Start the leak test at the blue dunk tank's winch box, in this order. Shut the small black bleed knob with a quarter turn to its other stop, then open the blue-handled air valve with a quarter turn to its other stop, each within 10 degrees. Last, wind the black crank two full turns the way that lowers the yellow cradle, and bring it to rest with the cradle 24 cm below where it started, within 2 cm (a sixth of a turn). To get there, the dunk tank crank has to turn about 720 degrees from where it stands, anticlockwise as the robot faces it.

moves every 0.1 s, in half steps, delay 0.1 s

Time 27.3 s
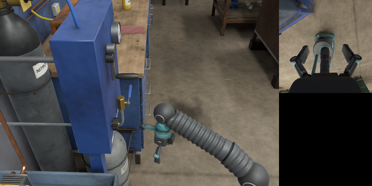C537 R519713431500600500545500589096e596693387

hold
R499496498500500503500
R496490498502498509500
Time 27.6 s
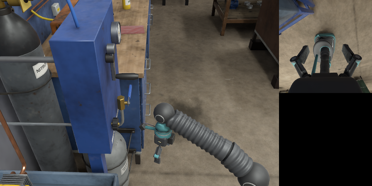C537 R519713431500600500545500589096e596693387

R492476496505496516500
R488464494508494524500
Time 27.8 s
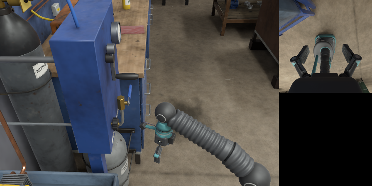C537 R518712431496600501544501590096e597693387

R484456492509492533500
R484452492509492536496
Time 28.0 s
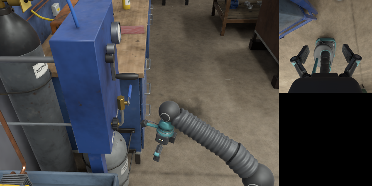C537 R517707430486599504541502591096e599693385

R484452492510492537500
R484452492510490537493
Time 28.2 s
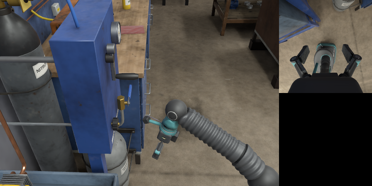C537 R515702429473596506538505592096e603692383

R486450491510490537500
R486450491509492536496
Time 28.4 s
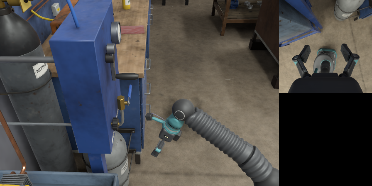C537 R513697429460591509534506594089e607692381

R486448491510492537500
R483450490510492537497
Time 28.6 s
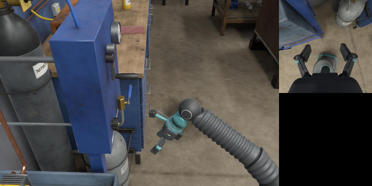C537 R512692427449585510530507595087e611692378

R484448489509490538500
R484450489509490538500
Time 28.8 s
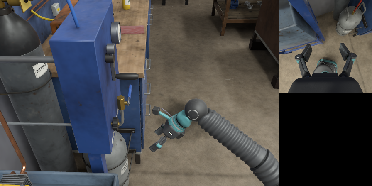C537 R510687426437577511526507596083e615692376

R484450492510492537500
R483450490509492536496
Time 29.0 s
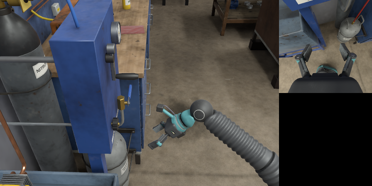C537 R508681425427567511522508597083e619692373

R483448490509492536500
R483448490510492537500
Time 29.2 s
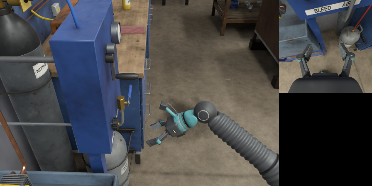C537 R507676424419557511518507598079e622692371

R483450490510490537500
R481448491510490537500
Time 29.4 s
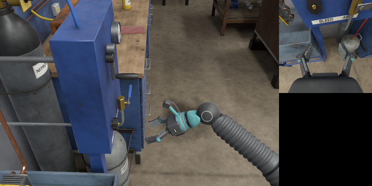C537 R505670423411545510514505599079e624693370

R480450493509492536500
R480452490509492536497
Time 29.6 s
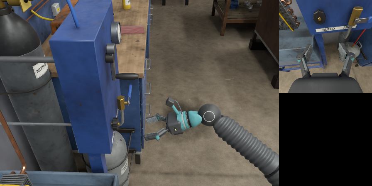C537 R503665422406533508510503599079e625693368

R484462492507494530500
R489472496505496521500
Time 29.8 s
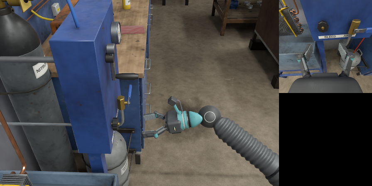C537 R501660421402521507507501600079e626693368

R493484498503498510500
R497494500501498504500
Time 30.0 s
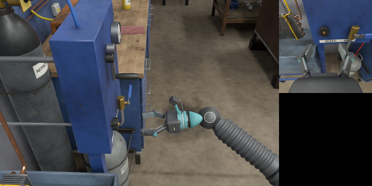C537 R500658421401515506506500600076e627693367

hold
hold
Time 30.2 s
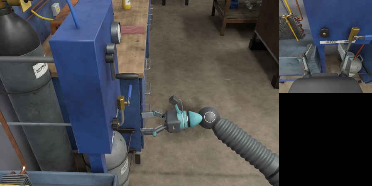C537 R499657421401514505505500600076e627693367

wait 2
R492500499
R480502497500500503490
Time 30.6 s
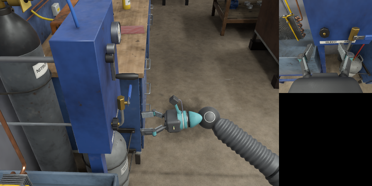C537 R499657421401514505505500600076e626693367

R462504499500500507500
R447502499501500514488
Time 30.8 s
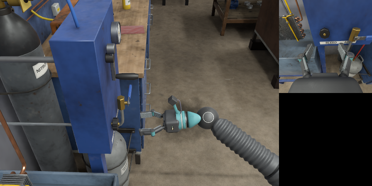C537 R497658421401513505505500600076e626693368

R433502500500500517500
R430502502500500517500
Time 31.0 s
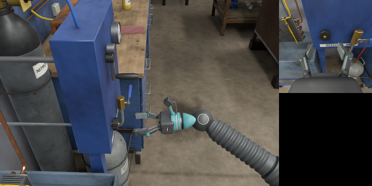C537 R492658421401509505505500600068e624693370

R437502502501500512500
R451500501
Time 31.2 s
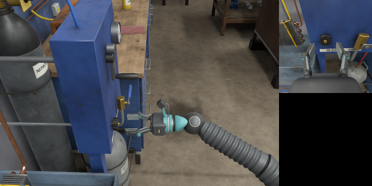C537 R484658421400503505505500600064e620692373

R466500501
R478498501500500503460
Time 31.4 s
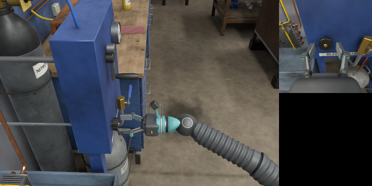C537 R479658421400501505505500600064e617692375

R488500501501500502460
R497498500500500500460
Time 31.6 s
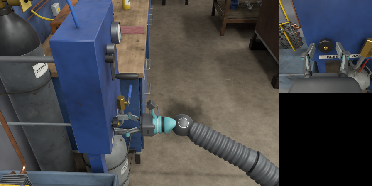C537 R476658421400500505505500600064e615692376

R500500500500500500460
R500500500500500500460
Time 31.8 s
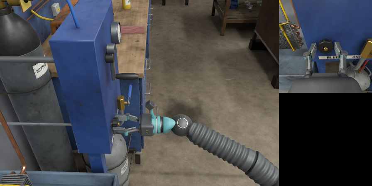C537 R476658421400500505505500600047e614692377

R500500500500500500490
R500500500500500500490
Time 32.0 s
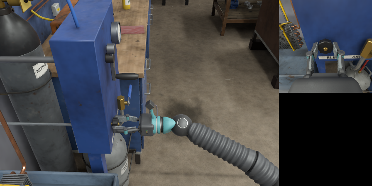C537 R476658421400500506506500600044e614692377

R500500500500500500490
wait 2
R500500500488500501500
R500500500474500502500
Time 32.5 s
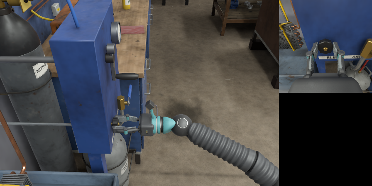C537 R476658421400500506506500600044e614692377

R500500500447500502500
R499500498424500504500
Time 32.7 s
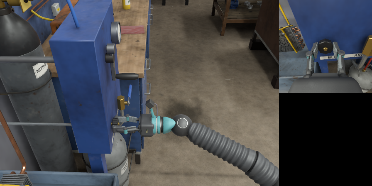C537 R476658421400500506506512599044e614692377

R499500498402500505500
R500500500390500507500
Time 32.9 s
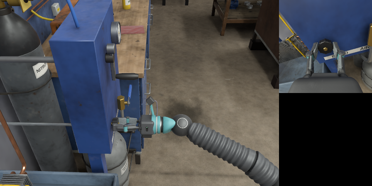C537 R476658421400500506505541591044e614692377

R500500500386500507500
R500500500386500507500
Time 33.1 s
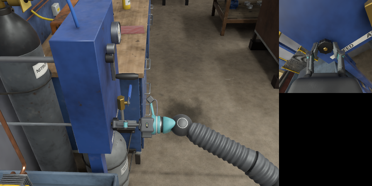C537 R476658421400500506504573568044e614692377

R499500498395500506500
R499500498409500505500
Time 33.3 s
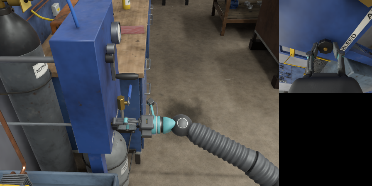C537 R476658421400500506502594534044e614692377

R499500498434498504500
R499500498458498504500
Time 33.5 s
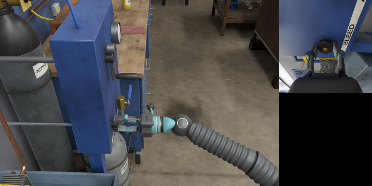C537 R476658421400500506501600505044e614692377

R499500498478500501500
R500500500486500501500
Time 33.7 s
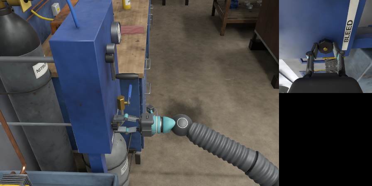C537 R476658421400500505500600497044e614692377

hold
hold
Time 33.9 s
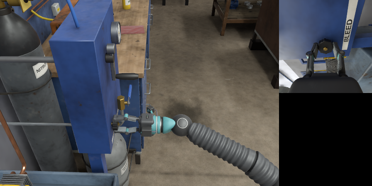C537 R476658421400500505500600495044e614692377

R500500500491500502519
hold
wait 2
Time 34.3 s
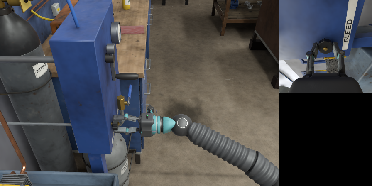C537 R476658421400500505500600495044e614692377

hold
hold
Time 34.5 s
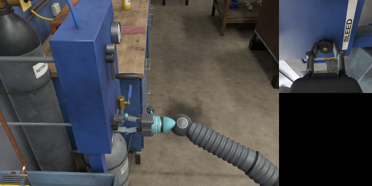C537 R476658421400500505500600494050e614692377

hold
hold
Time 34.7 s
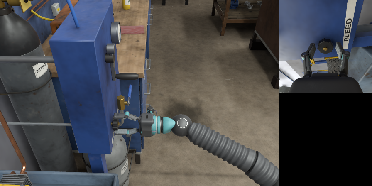C537 R476658421400500505500600492064e614692377

R503500500
R513500500
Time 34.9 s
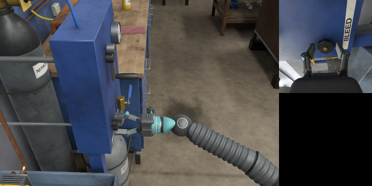C537 R476658421400500505499600491064e614692377

R524500502
R545500514
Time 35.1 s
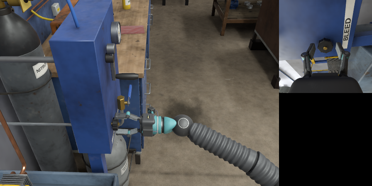C537 R477658421400500505499600491064e615692376

R561502529502500499500
R564502557504500499500
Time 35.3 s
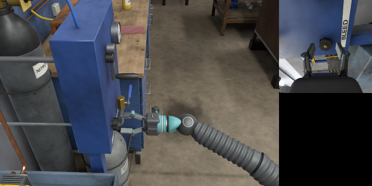C537 R483658423400500505499600491064e618692375

R554504582504500499500
R537506600504500499500
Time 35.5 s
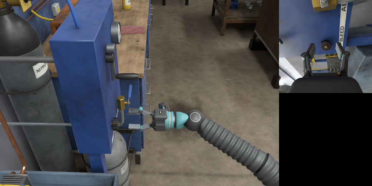C537 R489659430400500505500600493064e620692372

R520504605507500500495
R504506609
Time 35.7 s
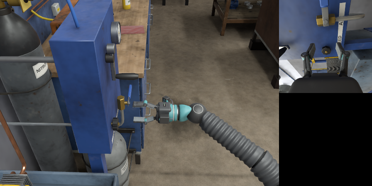C537 R493659440400500505500600495064e617692373

R494504609504500499486
R484506606506500501500
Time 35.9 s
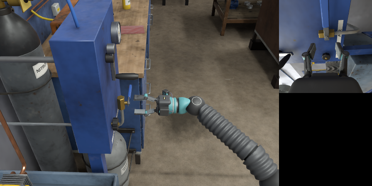C537 R493660452400500505500600497054e612692378

R477504599506502501496
R472504583
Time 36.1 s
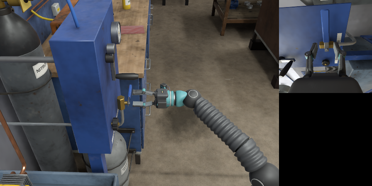C537 R491660463400500505500600499047e606692386

R470502564503500500500
R477500542
